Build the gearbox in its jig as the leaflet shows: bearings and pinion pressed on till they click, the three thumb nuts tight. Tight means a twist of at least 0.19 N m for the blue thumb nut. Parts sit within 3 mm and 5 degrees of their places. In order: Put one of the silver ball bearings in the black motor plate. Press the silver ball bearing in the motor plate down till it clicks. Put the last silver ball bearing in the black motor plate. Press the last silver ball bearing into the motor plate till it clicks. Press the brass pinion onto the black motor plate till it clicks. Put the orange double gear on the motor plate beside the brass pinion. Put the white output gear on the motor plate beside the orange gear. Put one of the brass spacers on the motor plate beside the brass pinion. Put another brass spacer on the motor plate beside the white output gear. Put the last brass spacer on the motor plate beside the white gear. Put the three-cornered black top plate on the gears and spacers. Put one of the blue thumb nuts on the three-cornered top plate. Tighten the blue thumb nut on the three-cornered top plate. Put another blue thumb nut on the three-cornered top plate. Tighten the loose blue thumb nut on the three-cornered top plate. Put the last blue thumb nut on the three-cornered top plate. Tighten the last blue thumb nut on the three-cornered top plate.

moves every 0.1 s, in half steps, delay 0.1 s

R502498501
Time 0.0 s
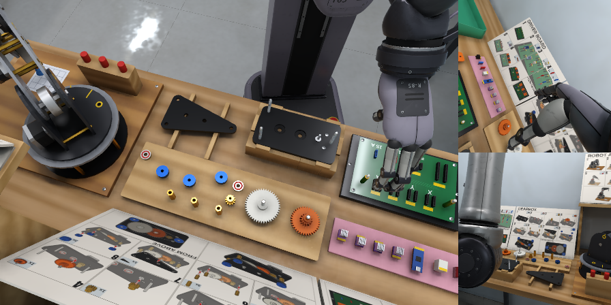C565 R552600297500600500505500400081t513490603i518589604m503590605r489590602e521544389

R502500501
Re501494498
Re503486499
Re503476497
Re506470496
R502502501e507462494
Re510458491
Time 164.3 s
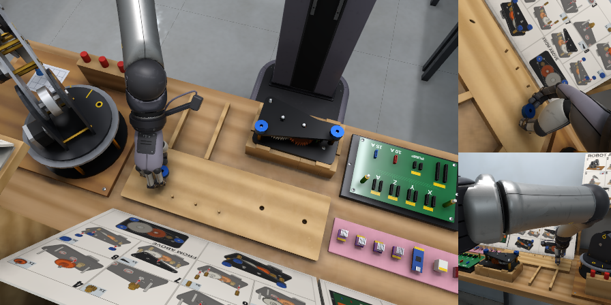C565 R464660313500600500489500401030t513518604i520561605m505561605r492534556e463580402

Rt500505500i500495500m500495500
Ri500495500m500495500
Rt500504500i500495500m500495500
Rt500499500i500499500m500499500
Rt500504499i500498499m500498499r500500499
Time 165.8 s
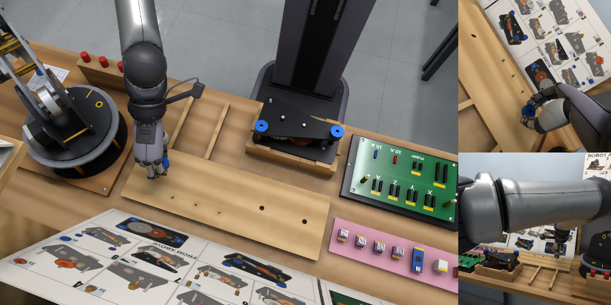C565 R468648315500600500491500400019t513523604i520555605m505555605r492534550e460574408

R603434560502492501500r500501498
R615456567502492501500
R621474570502492501500e492488529
R624488571500492500500e494498519
R626494572500492500500r499501499
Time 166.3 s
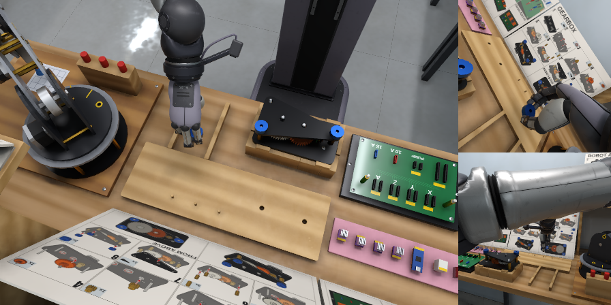C565 R488637327499600500496500400019t513523604i520555605m505555605r492535548e458569415

R624498571500492500500
R621500570500492500500
R610502563501492498500
R596504555501492498500
R575506544
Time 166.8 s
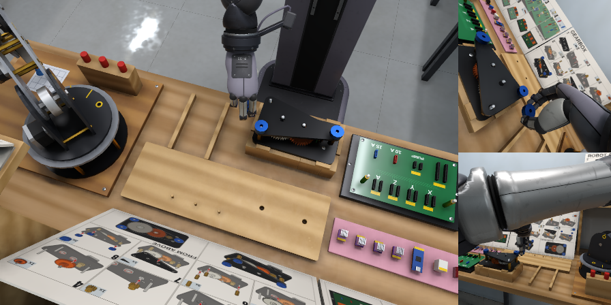C565 R511637340500600500501500400019t513523604i520555605m505555605r491536547e459568412

R554506531
R534506518
hold
R509500504
hold
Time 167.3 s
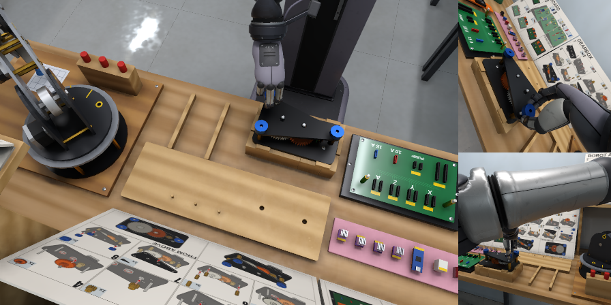C565 R520638345500600500503500400019t513523604i520555605m505555605r491536547e460568409

hold
hold
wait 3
R500502500
R501504498
R501508498
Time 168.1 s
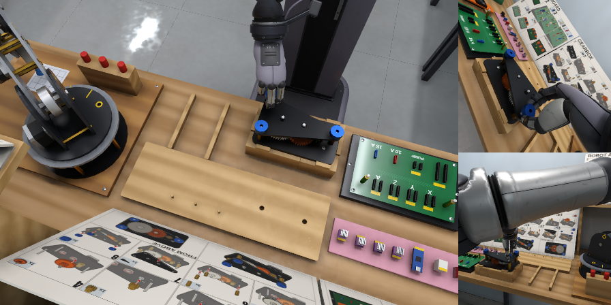C565 R520639345500600500503500400019t513523604i520555605m505555605r491536547e460568409

R503508499
R502508501
R502508501
hold
Rt502508498i499496499
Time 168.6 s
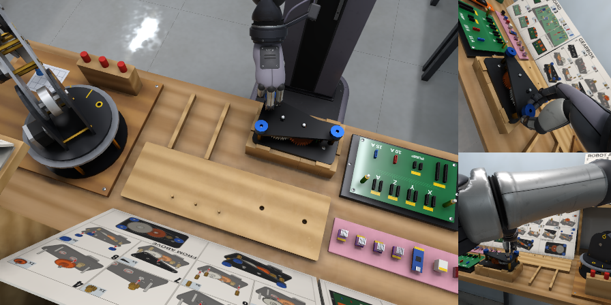C565 R520640345500600500503500400019t513523604i520555605m505555605r491536547e461569409

hold
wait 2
R502502501500544500500
R502502501500590500500e531510435
R503500499499626502500
R503500499497634501500t501506499i499497499m500497499
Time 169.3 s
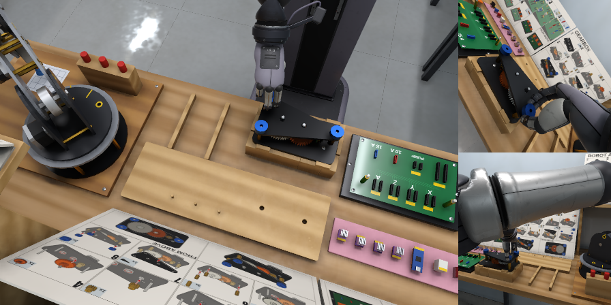C565 R520640345500600501477501403019t513523604i520555605m505555605r491536547e464570401

R502500501497602503500t500502500i500499500m500499500
Rt500499500i500501500m500501500
Rt501498500i500503500m500503500
Rt501497500i500504500m500504500
R502498501t501496500i500505500m500504500
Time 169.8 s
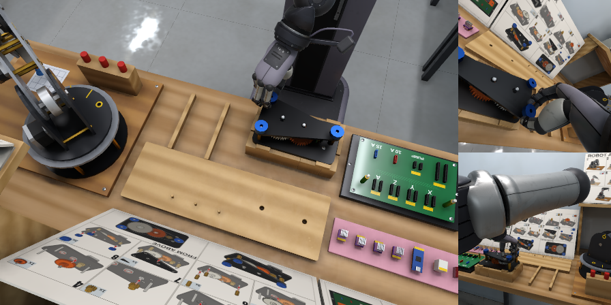C565 R520641345499600499431499428023t513521604i520557605m505557605r491536547e471571392

Rt500496500i500505500m500505500r500499504
Rr501498505
Rt499498500i500502500r501498506
Rr500499505
hold
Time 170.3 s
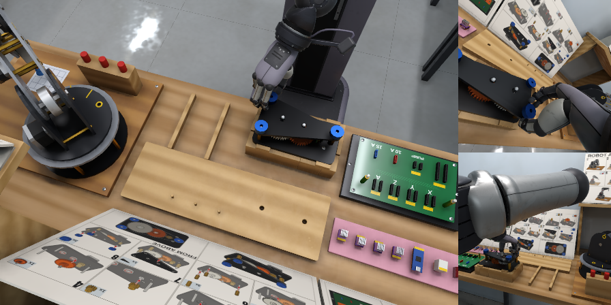C565 R520640345499600499430499428033t513517604i520562605m505562605r492534553e471571391

Rr500500502
hold
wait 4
R485502505
R469506507501500498500e478508528
R470506500e478508526
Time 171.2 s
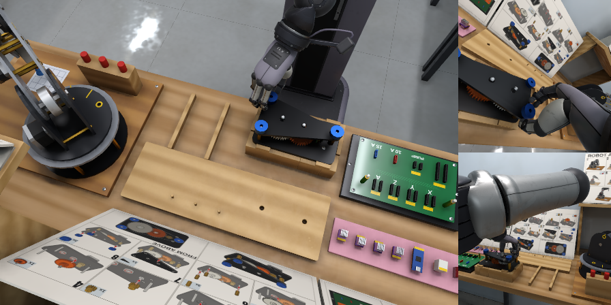C565 R518641345499600499430499428034t513516604i520562605m505562605r492534555e470571393

R482502492e488508514
R504500486
R520498484
R524500478
R522500472t503501500
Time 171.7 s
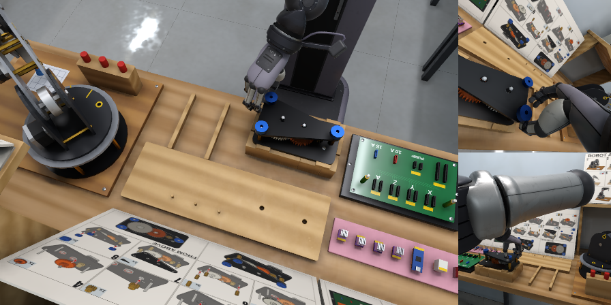C565 R517641344500600500431500428036t509514604i520562605m505562605r492534555e470572393

R512498466t505503500
R499498465t506505500
R485498468t506507500
R475498477t503510500
R468500489t501511499
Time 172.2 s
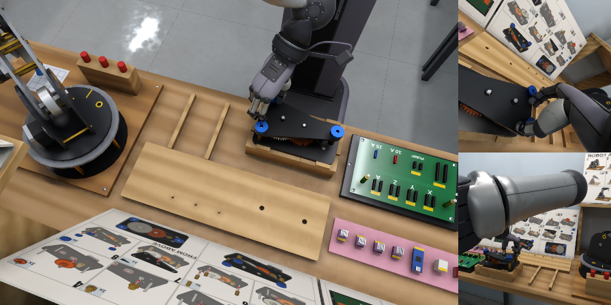C565 R518641338500600500431500428035t517512605i519557605m505562605r492534555e472572391

R464500498t498510499i501507501
R468502510t495508499i501509501
R473502523t493505499i501510501
R488502534t491500500i501505501
R503500536t492497500i500499500
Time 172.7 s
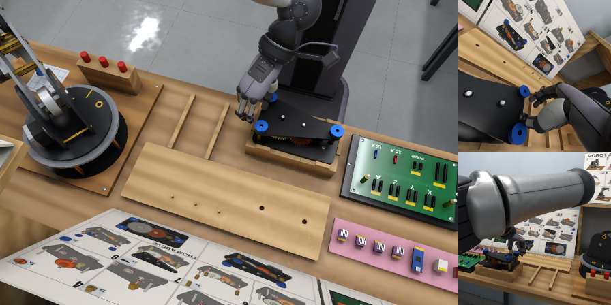C565 R512641340500600499430500428026t516525603i520566606m505562605r492534555e468571395

R517500533t493494501e499506502
R529500525t495491501e509508489
R536500513t498489501i500499500
R537500500t501489501
R534500486t503491501
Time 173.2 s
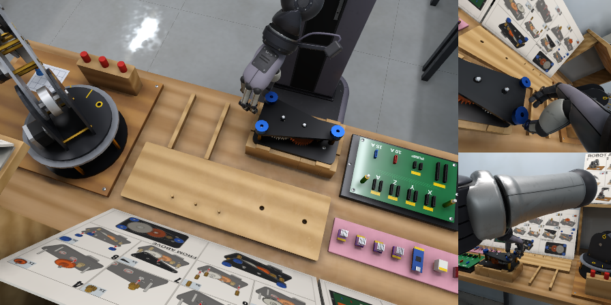C565 R516641344500600500430500428033t506517604i520563605m505562605r492534555e469572394

R525500476t505495501
R513500469t507498501
R499498465t508501501
R486498470t508504500
R475498477t506508500
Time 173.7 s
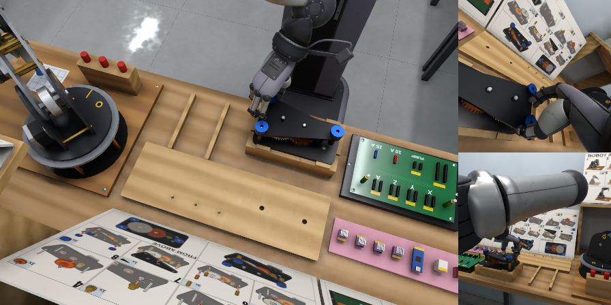C565 R518641339500600500431500428043t513506605i520561605m505562605r492534555e472572391

R469498487t503510499
R465500496t500512499
R468500510t496513499i501507501
R472502521t495512499i501508501
R484502532t492508500i501508501e484506522
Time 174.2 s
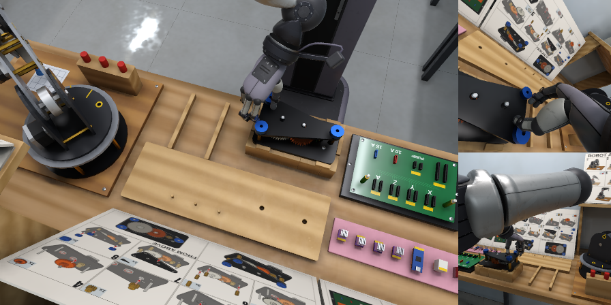C565 R513641338500600499430500428030t523520603i520563606m505562605r492534555e469571394

R499502539t491502500i500501500e487508516
R516502535t489498501i500498500
R528502527t489493501
R536502513t492489502
R539500501t496487502
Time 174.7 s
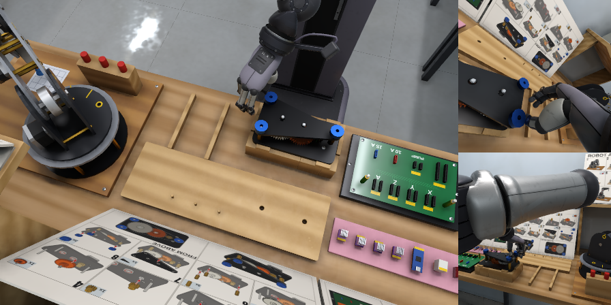C565 R514641344500600500430500428025t507525603i520563606m505562605r492534555e468572395

R534500486t500488502
R527500477t504490501
R515500469t508494501
R501498466t510498501
R486498470t511503501
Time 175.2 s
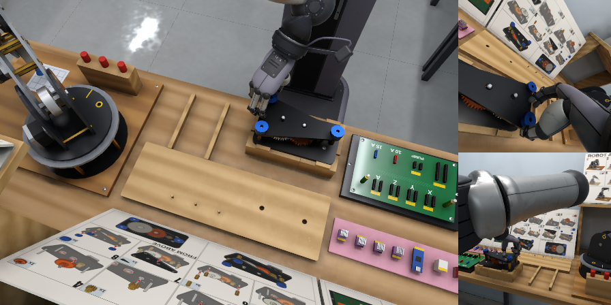C565 R519641340500600500431500428044t507506604i520563606m505562605r492534555e472572391

R475498477t509508500
R469498487t506511499i500502500
R467500497t502513499
R468500509t497514499i501506500
R474502522t496512499i501508500
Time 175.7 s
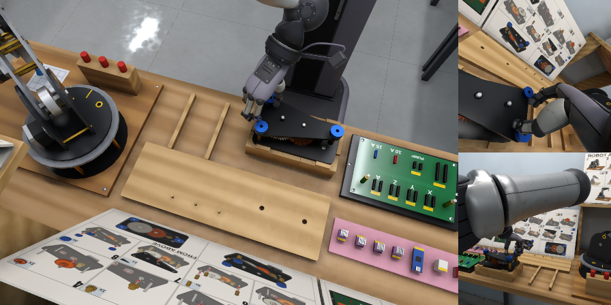C565 R514641338500600499430500428035t524513604i519560605m505562605r492534555e470571393

R484502532t490509499i501506500e484506522
R499502539t489503500i500501500e487508516
R514500534t490498501i500498501
R528502527t491493501i500498500
R536502513t494490502
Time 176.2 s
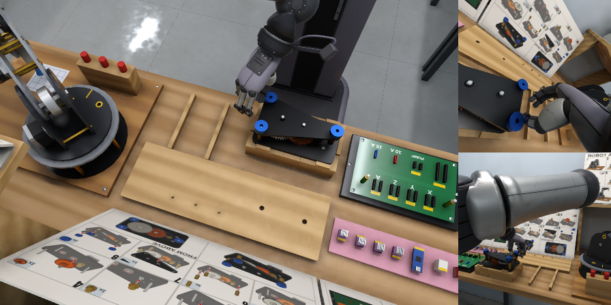C565 R513641343500600499430500428023t511527602i520563606m505562605r492534555e468572396

R540502502t497488502
R538500496t501488502
R532500496t504490501
R523498503t508494501
R512498512t507498500
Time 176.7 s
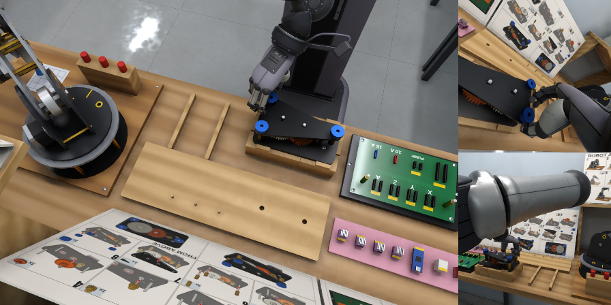C565 R519641343500600500431500428038t509512604i520563605m505562605r492534555e471572391

R505498515t504503500
Rt501504500
hold
Rt500502500
R502500501
hold
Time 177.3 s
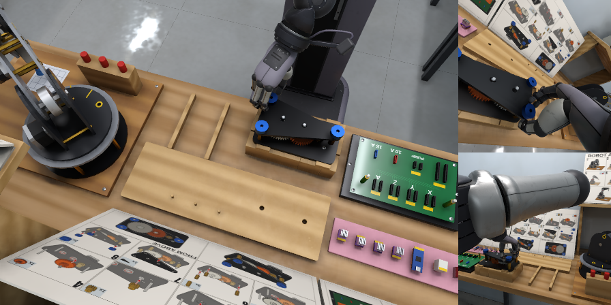C565 R520641345500600500430500428034t513516604i520563605m505562605r492534555e471572392

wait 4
R485498505
R471498507
R470498500
R484500491
R504500484
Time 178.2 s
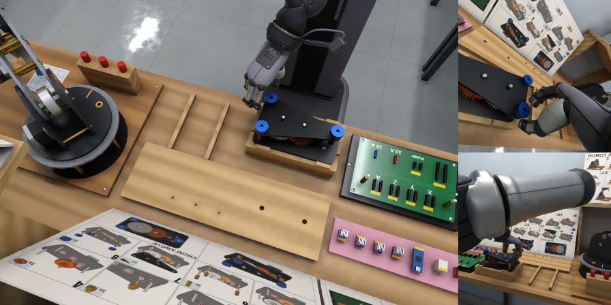C565 R516641345500600500430500428034t513516604i520563605m505562605r492534555e469571395

R520500482
R524498478e518504477
R522498472e521504476
R511498468t505503500e513506484
R499498465t506505500
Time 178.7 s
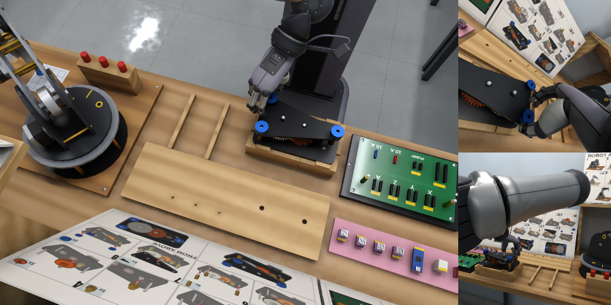C565 R519641342500600500431500428039t510511605i520563605m505562605r492534555e472572391

R485498468t506508500
R475500477t503510499
R469500487t500511499
R464500498t498510499i501506501
R466500510t495509499i501508502
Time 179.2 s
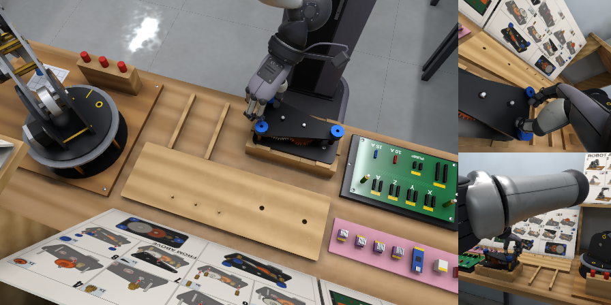C565 R516641338500600499430500428030t520517604i519556604m505562605r492534555e470572392

R473502523t492505500i501510502
R489502532502500501500t491501500i501505501
R504500536t492497500i500499500
R518498529t495495500
R528500522t498493501
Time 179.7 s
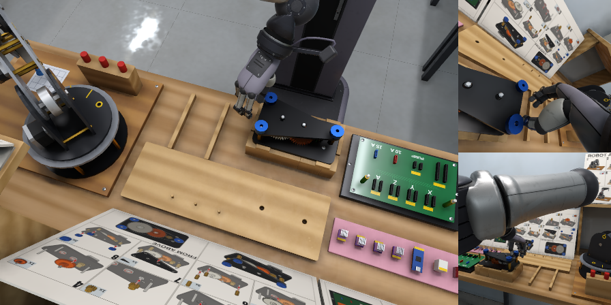C565 R513641343500600500430500428028t510523603i520564606m505562605r492534555e468571396

R533500509t500493501
R537500500t502492501e516508476
R536498496t504492501
R533498494t506494501
R523498503t507497501
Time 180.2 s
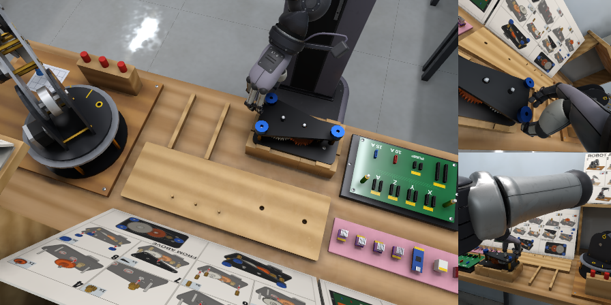C565 R519641344500600500430500428037t510513604i520563606m505562605r492534555e471572392

R512500512t504501500
Rt501503500
R502498510
hold
hold
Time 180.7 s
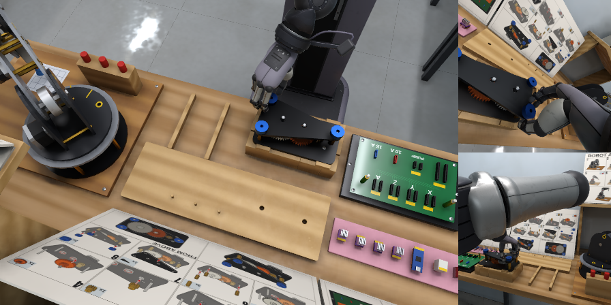C565 R520641345500600500430500428035t513515605i520563606m505562605r492534555e471572391

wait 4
R483500504
R466500508
R454500502
R452500491
R461498475
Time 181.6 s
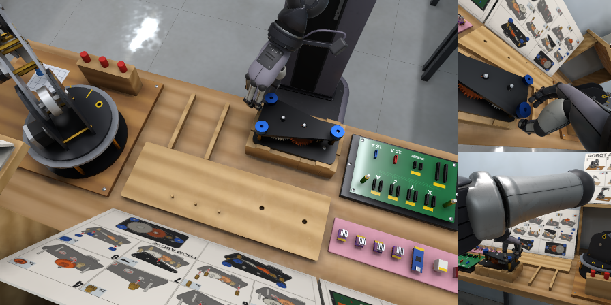C565 R515641346500600500430500428034t513516605i520563606m505562605r492534555e467572396

R471498464
R491498470
R507498483
R516498504
R519498517
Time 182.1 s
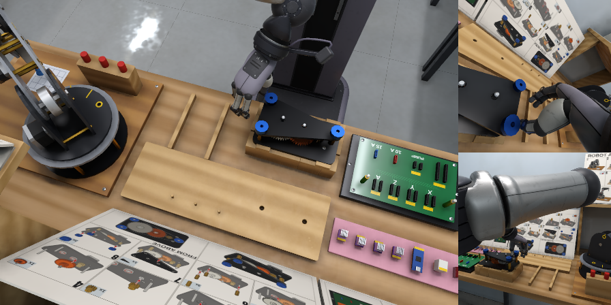C565 R511641341500600500430500428034t511516605i520563606m505562605r492534555e468571396

R525498523e502506494
R531500519
R537500511t503495500
R539500501t503494500
R539500495t505495500
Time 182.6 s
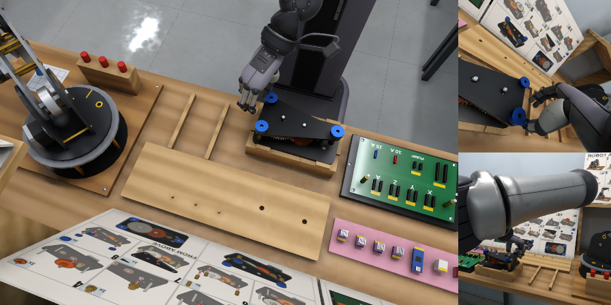C565 R515641344500600500430500428032t509518604i520563606m505562605r492534555e469572394

R535498495
R523498503t507500501
R510498513t502502501
R505498515t499502500
Rt498502500
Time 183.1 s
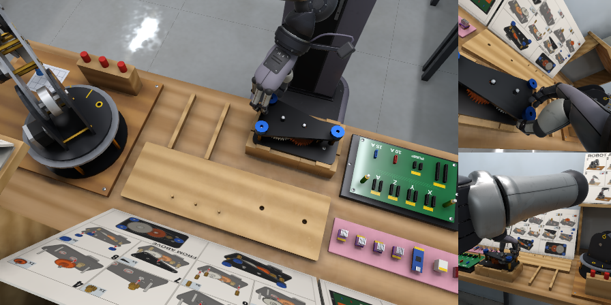C565 R520641344500600500430500428036t515514605i520563606m505562605r492534555e471572391

hold
R502500501t499501500
hold
hold
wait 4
R504498502500462500500
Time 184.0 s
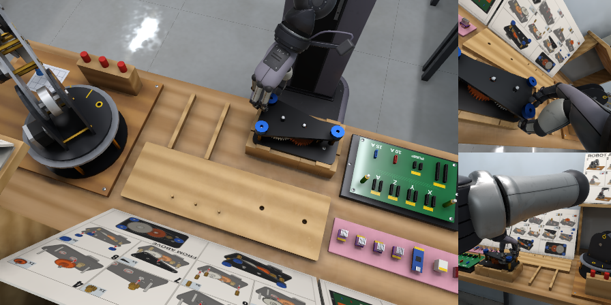C565 R520641345500600500430500428034t513516605i520563606m505562605r492534555e471572391

R504500502500424500500e460496555
R503498503500394500500
R503498503500382500500
R503498503500378500500i500499499
R504498502498376499500t500503500i500497499m500497500
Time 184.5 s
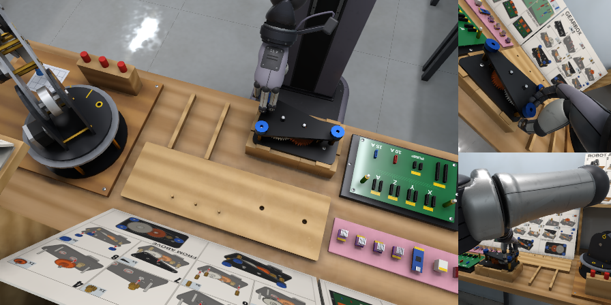C565 R520642345500600501486501401034t513516605i520563606m505562605r492534555e462570405

R501500503498376499500t500507499i500495499m500497499
R502498501498382499500t501517496i499491499m500493498r500500498
R501496498496412498500t502525492i499487497m500489496e505456515
Rt499496501i500501501m500500501r500500501
R502496496t499492502m500502501
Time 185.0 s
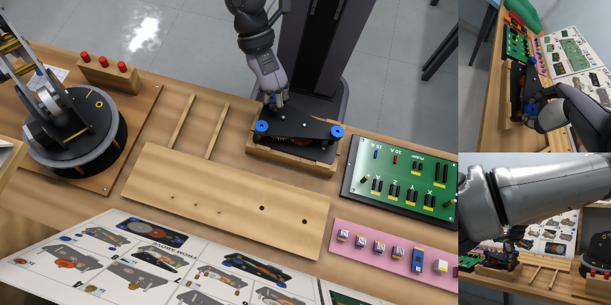C565 R520642346500600501553501415019t514525603i520557605m505558604r492534554e460564412

Rt499498501i500501501m500501501
Rt501514496i499493498m500493498r500501499
Rt502527491i499486496m499487496r500500497
Rt503528488i498486495m499486494
R503498499500502500500t502520493i499490497m500492497r500500498
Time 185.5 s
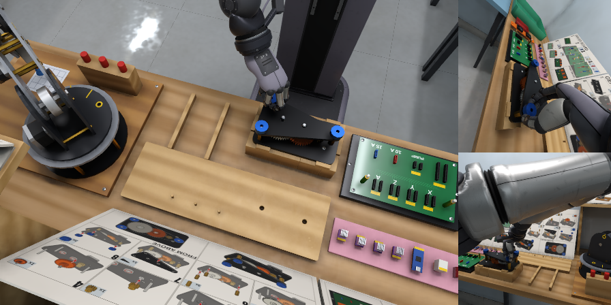C565 R520641346500600500555500417017t512526604i520556605m505555604r492534553e460563412

R504500502502528501500r500500498e491520505
R504500502502562501500r500500498
R503498499500588500500t504521492i498489497m500491497r500500498
R503498499497602501500t505524490i498488496m499489495r500500498
R503498497496588500500t505526489i498486496m499487495r500500498
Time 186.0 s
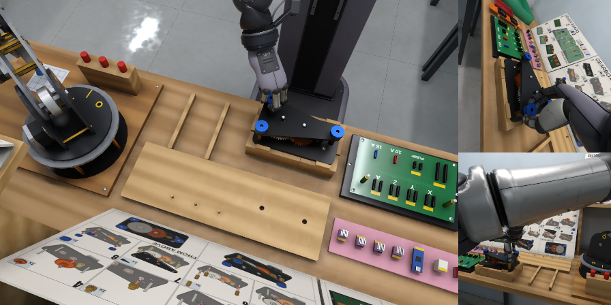C565 R520642346499600502521502402017t512526604i520556605m505556604r492534550e460568410

R502498496496570500500t505527487i498485495r500500498
R502498496496550498500r500501498
R501498498498540499500t506528487
R503498499500528500500t505522491i498489496m500491496r500501499
Rt505519493i498490497m500492497r500501499
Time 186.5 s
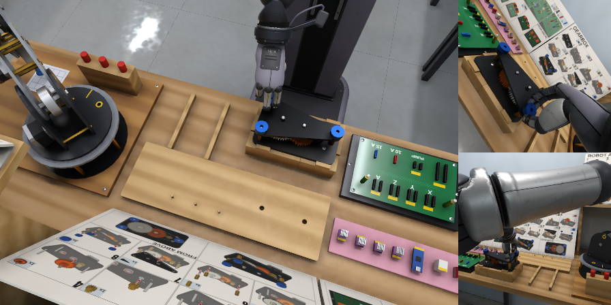C565 R520641345500600500483500401017t512526604i520556605m505555604r492535548e463569404

Rt505522491i498489496m500491496
Rt506525490i498487496m500489496r500501499
Rt506528487i498485495m500488495
hold
R502498501499504502500
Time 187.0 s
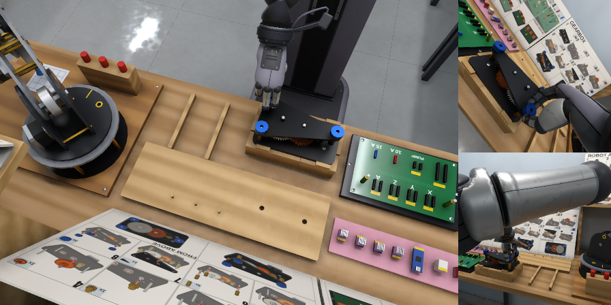C565 R520641345500600500480500402017t512526604i519556605m505555604r492536547e463569403

R503498499500530500500
R503498499500560500500
R503498499500570500500e533508447
R503498499499566502500
R503498499499556502500
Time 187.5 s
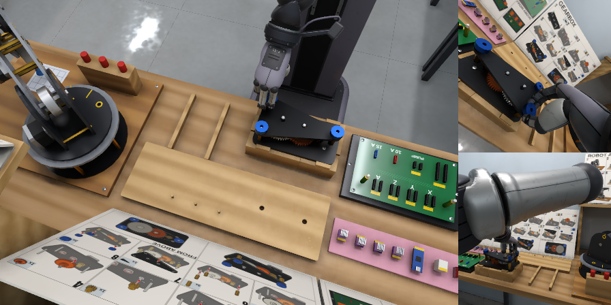C565 R520642345500600500451500413017t511526604i520555605m505555604r492536547e468570396

R501498498499550502500
R501498498500546500500
R500498500500546500500
R500498500500544500500
R500498500499544502500
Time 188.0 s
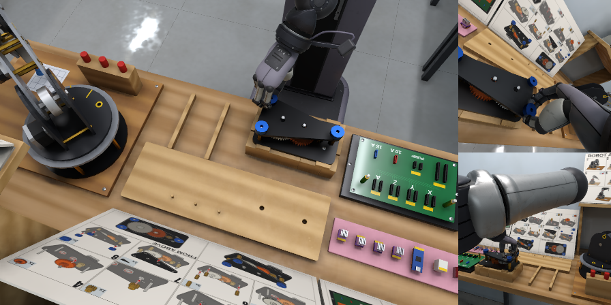C565 R520641345500600500426500433017t510526603i520555605m506556604r492536547e473570390

R500498500499532502500t509528487i498486495e517510481
R502498501500520500500
hold
R500498500500504500500t511528487m499487494
hold
